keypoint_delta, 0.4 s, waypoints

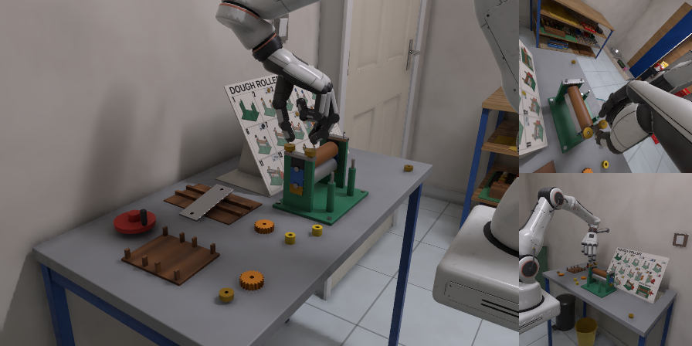R 97 302 969, 0 100 0, 100 0 3, 30, tips 21 41 176, 34 92 177, 9 92 178, -14 58 94, -30 55 85. Base. Camera 496, 0 38 93, 100 -1 0

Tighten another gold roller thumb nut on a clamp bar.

R473517519497500501506499501t500500500i500500500m500500500l500500500
